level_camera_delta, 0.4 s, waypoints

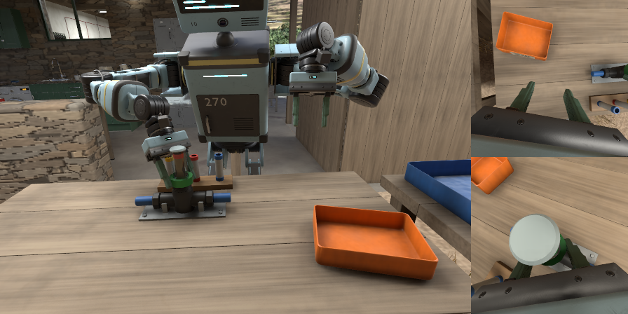R -151 291 598, 37 81 -45, -77 0 -64, 58. L 183 161 640, -9 92 -37, -97 0 25, 58. Camera 380, -1 36 93, 100 3 0

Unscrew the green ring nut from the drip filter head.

R499495497499443498486 L500500500
